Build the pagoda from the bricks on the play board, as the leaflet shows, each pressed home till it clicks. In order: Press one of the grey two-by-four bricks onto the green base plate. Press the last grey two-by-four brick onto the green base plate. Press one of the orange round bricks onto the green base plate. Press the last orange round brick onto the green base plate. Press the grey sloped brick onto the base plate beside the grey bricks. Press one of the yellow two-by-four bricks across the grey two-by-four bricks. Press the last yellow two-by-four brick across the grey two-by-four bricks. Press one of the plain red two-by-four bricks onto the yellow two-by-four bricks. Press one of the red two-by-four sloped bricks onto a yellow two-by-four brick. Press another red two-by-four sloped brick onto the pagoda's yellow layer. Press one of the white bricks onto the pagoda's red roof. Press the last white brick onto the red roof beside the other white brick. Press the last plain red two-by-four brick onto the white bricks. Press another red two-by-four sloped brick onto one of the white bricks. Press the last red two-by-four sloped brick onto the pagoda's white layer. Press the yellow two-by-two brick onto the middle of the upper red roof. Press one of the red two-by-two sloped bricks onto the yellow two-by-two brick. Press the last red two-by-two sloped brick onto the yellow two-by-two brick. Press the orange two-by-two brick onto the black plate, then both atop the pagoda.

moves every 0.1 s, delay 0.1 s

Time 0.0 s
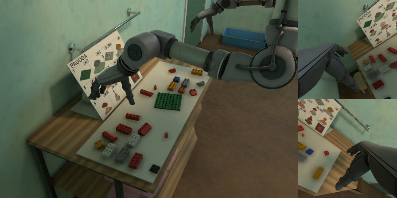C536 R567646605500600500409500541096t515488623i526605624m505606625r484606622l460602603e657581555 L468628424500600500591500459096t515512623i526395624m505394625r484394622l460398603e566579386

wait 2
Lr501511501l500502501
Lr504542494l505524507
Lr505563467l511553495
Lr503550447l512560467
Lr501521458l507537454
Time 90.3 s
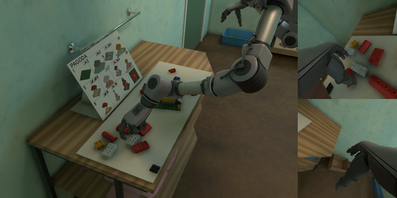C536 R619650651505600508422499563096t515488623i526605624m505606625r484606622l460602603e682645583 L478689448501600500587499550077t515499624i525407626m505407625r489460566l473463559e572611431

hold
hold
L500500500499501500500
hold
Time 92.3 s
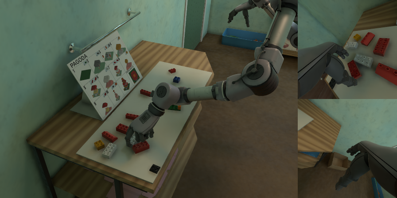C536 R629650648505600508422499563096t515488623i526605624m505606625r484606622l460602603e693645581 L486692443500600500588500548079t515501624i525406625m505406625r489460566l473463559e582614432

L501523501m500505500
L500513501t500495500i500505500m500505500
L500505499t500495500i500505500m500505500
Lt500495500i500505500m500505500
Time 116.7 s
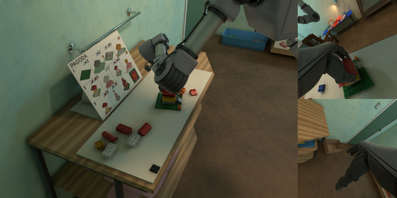C536 R655650609509600504464499593096t515488623i526605624m505606625r484606622l460602603e676645520 L518682514499600500401499515057t516490624i524417625m505417625r488457555l472459550e514621444

Lt501465493i499518498m500517496
hold
hold
hold
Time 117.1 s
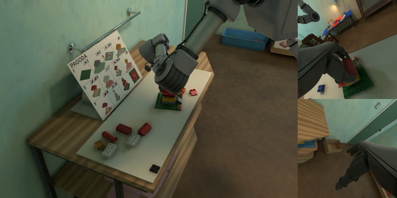C536 R654650609509600504464499593096t515488623i526605624m505606625r484606622l460602603e676645520 L518682514499600500401499515058t514490624i524417625m505417625r488457555l472459550e514621445

L500503500501501499500
L500506500502502499500
L500510500t504465493
L500513500
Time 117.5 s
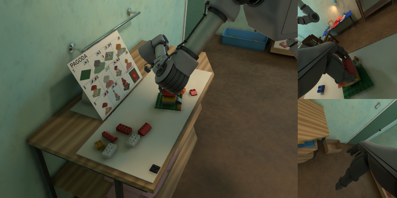C536 R654650609509600504464499593096t515488623i526605624m505606625r484606622l460602603e676645520 L518684514500600501401500517058t514490624i524418625m505417625r488457555l472459550e514621445

L501512501
L501508502
L500506502
L500504502
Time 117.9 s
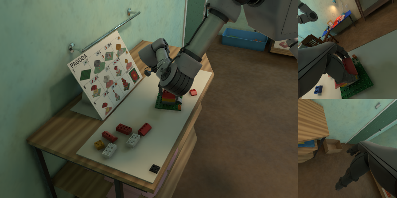C536 R654650609509600504464499593096t515488623i526605624m505606625r484606622l460602603e676645520 L519688514500600501401500517058t515490625i524418625m505417625r488457555l472459550e519625446

L500503501
hold
hold
L500501500
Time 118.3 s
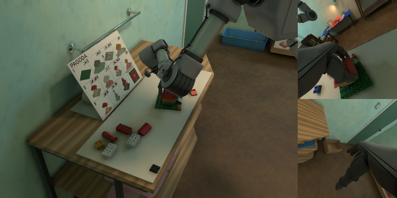C536 R654650609509600504464499593096t515488623i526605624m505606625r484606622l460602603e676645520 L519689514500600501401500517058t515490625i524417625m505417625r488457555l472459550e520626447

hold
hold
hold
L500500501
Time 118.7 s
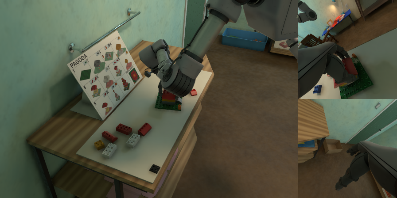C536 R654650609509600504464499593096t515488623i526605624m505606625r484606622l460602603e676645520 L519689514500600502401499517058t515490625i524417625m505417625r488457555l472459550e520626447

L500499501
L499499501498500500500
L499500501497500501500
L500501501
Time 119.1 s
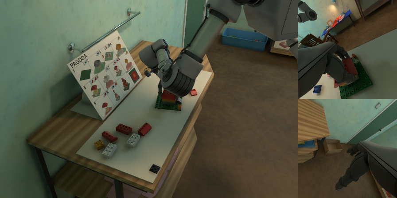C536 R654650609509600504464499593096t515488623i526605624m505606625r484606622l460602603e676645520 L518689515499600500401499517058t515490625i524417625m505417625r488457555l472459550e520627447

L500502500
L500502500499500500500
hold
hold
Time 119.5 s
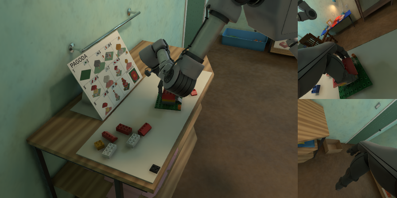C536 R654650609509600504464499593096t515488623i526605624m505606625r484606622l460602603e676645520 L518690515499600498401499517058t515490625i524417625m505417625r488457555l472459550e521628449

hold
hold
L500502500499500500500
L500504500498500500500
L500505500497500500500
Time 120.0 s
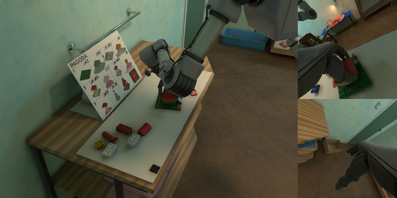C536 R654650609509600504464499593096t515488623i526605624m505606625r484606622l460602603e676645520 L518690515499600497401499517058t515490625i524417625m505417625r488457555l472459550e522629449

L501506500497500500500
L501507500497500501500
L501506500
hold
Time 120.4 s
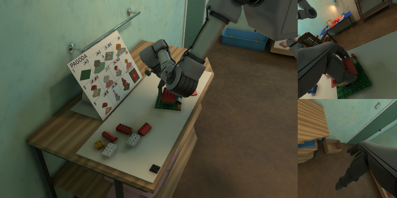C536 R654650609509600504464499593096t515488623i526605624m505606625r484606622l460602603e676645520 L518691515498600493401499517057t515490625i524417625m505418625r488457555l472459550e524631452

L501505500499499500500
hold
hold
L500504499501500499500t502473496i499514499m500512498
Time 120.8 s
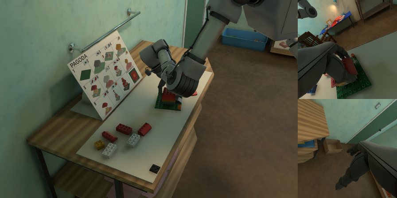C536 R654650609509600504464499593096t515488623i526605624m505606625r484606622l460602603e676645520 L518691515498600493401499516057t515490624i524417625m505417625r488457555l472459550e524631452

L500502499503500499500t501491500i500505500m500504500
L500501499t500501500i500499500m500500501
L500501499502500500500m500499500
L500500500502500500500i500499500
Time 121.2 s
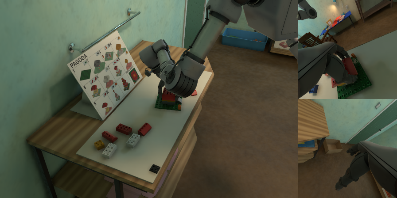C536 R654650609509600504464499593096t515488623i526605624m505606625r484606622l460602603e676645520 L518691515499600496401500516061t515492625i524416625m505416625r488457555l472459550e523630451

L500499500t500501500i500499500
L500497500t500502500i500497500m500498500
L500494500t500507500i501494500m500493500r500501503l500501502
L500488500t500508500i501491500m500490500r500503506l500501504
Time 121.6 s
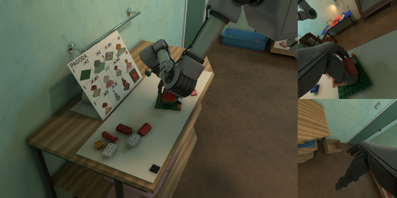C536 R654649609509600504464499593096t515488623i526605624m505606625r484606622l460602603e676645520 L518690515499600497401499516065t515494625i524414625m505414625r488457555l472459550e522629450

L500483499r500502507l500501504
L500480499i500497500m500497500r500501506l500501505
L500480500r500500505l500501504
L500487500t500499500l500501504
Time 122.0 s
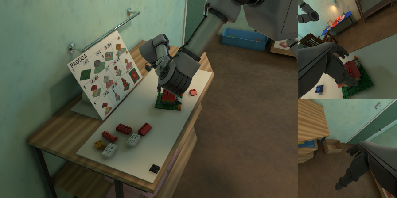C536 R654650609509600504464499593096t515488623i526605624m505606625r484606622l460602603e676645520 L518683514498600497401499516080t515501624i525406625m505405625r489460563l473461556e517625447

Lt500499500
L500500500500500499500
Ll500501501
hold
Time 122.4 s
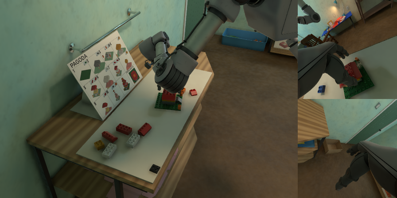C536 R654650609509600504464499593096t515488623i526605624m505606625r484606622l460602603e676645520 L518680514499600497401500516080t515500624i525406625m505406625r489460566l473462559e514622446

L500500500
hold
B500499504
B501498514
B502496528
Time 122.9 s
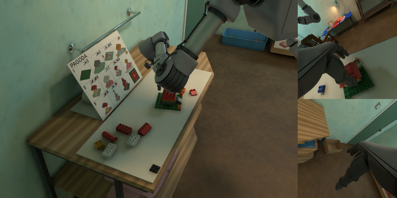C536 R654650610509600504463499593096t515488623i526605624m505606625r484606622l460602603e676645520 L518680514499600497401500516080t515500624i525406625m505406625r489460566l473463560e514622446

B504495543
B504494555
B505492565
B505491571
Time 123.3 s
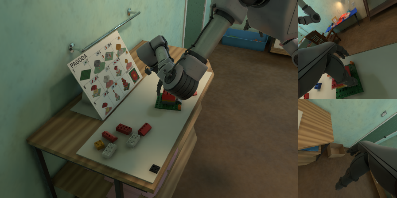C536 R639649616508600506451499587096t515488623i526605624m505606625r484606622l460602603e673645528 L517680503500600497400500503080t515500624i525406625m505406625r489460566l473463560e521622436

B506491576
B506492576
B506492573
B505492564
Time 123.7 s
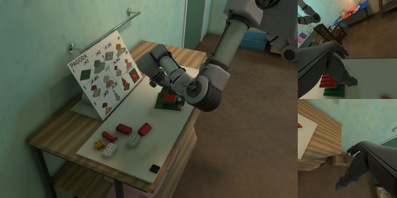C536 R613650620507599507433499575096t515488623i526605624m505606625r484606622l460602603e666645542 L519680484500600497402500481080t515500624i525406625m505406625r489460566l473463560e537622420

B504493554
B503495543
B502497530
B501499515
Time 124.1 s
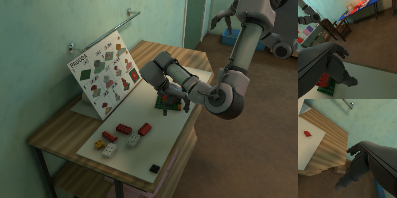C536 R596650621506600508423499564096t515488623i526605624m505606625r484606622l460602603e659645552 L523680472501600497406500467080t515500624i525406625m505406625r489460566l473463560e551622410

hold
hold
hold
hold
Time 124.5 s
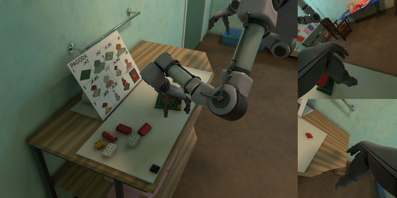C536 R594650620506600508422499563096t515488623i526605624m505606625r484606622l460602603e658645553 L523680470501600497406500465080t515500624i525406625m505406625r489460566l473463560e553622409

L496499497495493501500i500501500m500501500
L492498494489485502500t500496500i500504500m500504500
L487498491483476503500t500493500l500500499
L484499489479469504500t500499500i500501500m500501500
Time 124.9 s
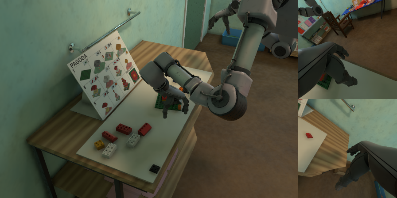C536 R594650620505600508422499563096t515488623i526605624m505606625r484606622l460602603e658645553 L521680468500599487412494453075t515498624i525408625m505408625r489460566l473463560e552621408

L484500489477465505500t500498500i500501500m500502500
L485501490478465505500t500501500m500501500
L486502491479464506500l500500501
L487502491480463507500
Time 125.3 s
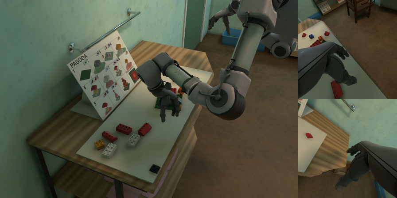C536 R594650620506600508422499563096t515488623i526605624m505606625r484606622l460602603e658645553 L515680463508590458445469422071t515496625i524410625m505410625r489460566l473463559e551621409

L487502492481463507500
L487502492482463507500
L487502494483462508500
L488502494484462509500
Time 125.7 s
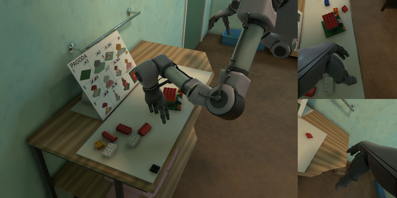C536 R594650620505600508422499563096t515488623i526605624m505606625r484606622l460602603e658645553 L510680459527578444494444418071t515496625i524410625m505410625r489460566l473463560e552623411

L488502495485462510500
L487502496485462510500
L486502497487462511500
L486502496488462512500
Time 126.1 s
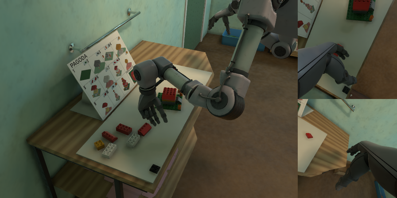C536 R594650620505600508422499563096t515488623i526605624m505606625r484606622l460602603e658645553 L506681457548572449543430443071t515496625i524410625m505410625r489460566l473463560e553625414

L486501496489462514500
L485502496489462515500
L484502497490462515500
L483502496491463516500
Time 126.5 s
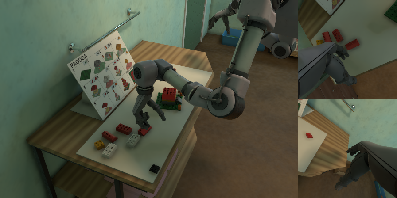C536 R594650620506600508422499563096t515488623i526605624m505606625r484606622l460602603e658645553 L500682456557575467577437488071t515496625i524410625m505410625r489460566l473463560e554628417

L482503496492463518500
L482505495493462519500
L482506495494463521500
L482507494494465522500
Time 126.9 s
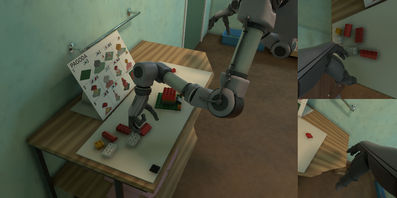C536 R594650620506600508422499563096t515488623i526605624m505606625r484606622l460602603e658645553 L492683455548587488583459539071t515496625i524410625m505410625r489460566l473463560e556632422

L482509494495466523500
L482512494496466523500
L483513495497470523500
L486514496498475520500
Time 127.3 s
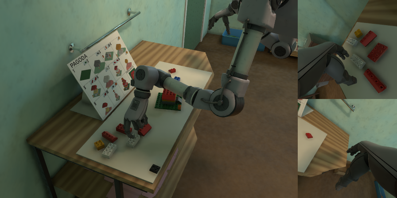C536 R594650620506600508422499563096t515488623i526605624m505606625r484606622l460602603e658645553 L483688453521598500562487577072t515496625i524410625m505410625r489460566l473463560e559636429

L491516497499482516500
L494515498499489511500
L497510499499495505500
hold
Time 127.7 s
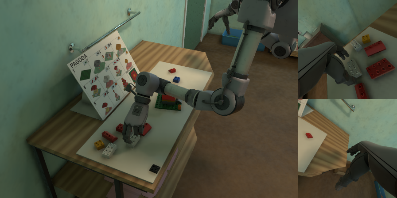C536 R594650620506600508422499563096t515488623i526605624m505606625r484606622l460602603e658645553 L478694451501600500544500590072t515496625i524410625m505410625r489460566l473463560e562639435

hold
L500500500500500500500
hold
L500500500
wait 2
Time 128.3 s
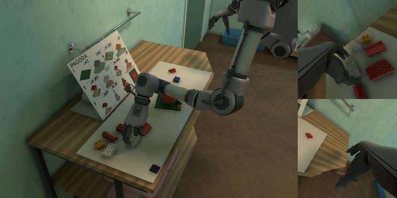C536 R594650620505600508422499563096t515488623i526605624m505606625r484606622l460602603e658645553 L478694451500600500543500590072t515496625i524410625m505410625r489460566l473463560e562639436

L500501500500500501500
L500503500
L500508500
L500513500
L500513500
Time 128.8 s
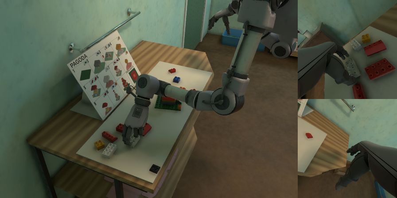C536 R594650620506600508422499563096t515488623i526605624m505606625r484606622l460602603e658645553 L478696451500600500543500590072t515496625i524410625m505410625r489460566l473463560e562639437

L500511500
hold
L500502500
hold
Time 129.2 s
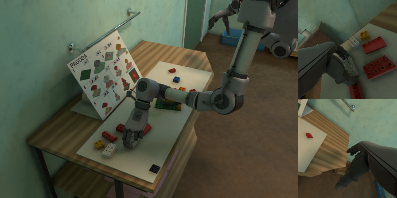C536 R594650620505600508422499563096t515488623i526605624m505606625r484606622l460602603e658645553 L478700451500600500543500590072t515496625i524410625m505410625r489460566l473463560e562640438

hold
Lt500497500i500503500m500504500
L499500500t500496500i500505500m500505500
Lt500496500m500505500
Lt500496500i500505500m500505500
Lt500496500i500505500m500505500
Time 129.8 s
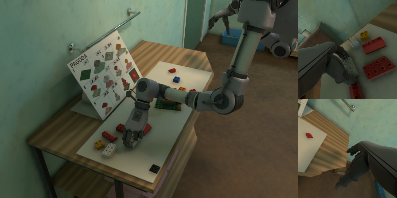C536 R594650620505600508422499563096t515488623i526605624m505606625r484606622l460602603e658645553 L478700451500600500543500590063t515493625i524415625m505415625r489460566l473463560e562640438

Lt500501500i500505500m500501500
Lt500494500i500502500m500502500l500500499
Lt501480498i500507499m500508498r500500498l500500498
Lt502467495i499513499m500514497r500500497l500500497
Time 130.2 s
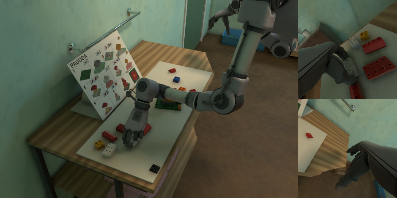C536 R594650620505600508422499563096t515488623i526605624m505606625r484606622l460602603e658645553 L478700451500600500543500590061t515493624i524417625m505417625r489460566l473463559e562640438

Lt502466494i499516498m500516496
Lt502465493i499518498m500518496r500500497l500500497
L500498500m500519496r500500497
L501495501t504466493l500500498
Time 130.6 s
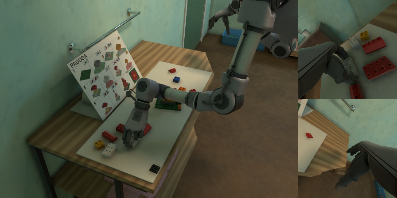C536 R594650620506600508422499563096t515488623i526605624m505606625r484606622l460602603e658645553 L478700451500600500543500590058t514490624i524418625m505417625r489460562l473463556e562640438

L501485501500501499500t504465493m500518496r500500497l500500498
L503475505500505499500
L510469516500519500500r500499497l500499498
L519470528500534500500
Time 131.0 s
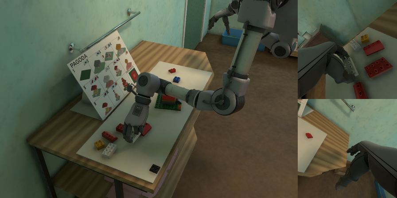C536 R594650620505600508422499563096t515488623i526605624m505606625r484606622l460602603e658645553 L479692453500600500548500588058t514490625i524418625m505418625r488459558l473463554e563639436

L525476536501542500500
L525483537501543500500r500499499l500499499
L524486538501544500500
L525488538501545500500
